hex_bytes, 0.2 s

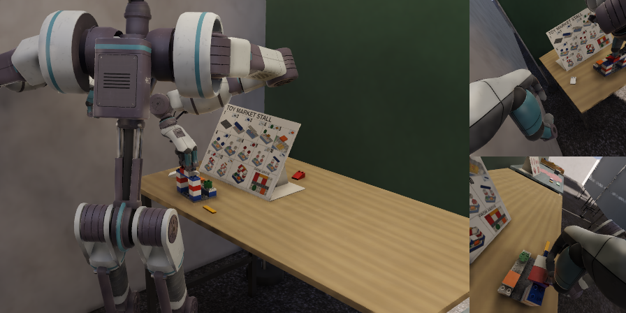R -166 718 1980, 9 99 9, 54 3 -84, 0, tips 24 50 130, 28 64 134, 9 55 85. L -509 586 2219, 4 99 -12, -83 -3 -55, 23, tips 24 -28 133, 25 -88 135, 8 -55 93. Base. Camera 826, 0 32 95, 100 0 0

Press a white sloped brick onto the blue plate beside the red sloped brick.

8017FC7F0800800800FFF8048147F28007EB7E88018017DF800800800800800800CDA800800800800800800800800800800800800
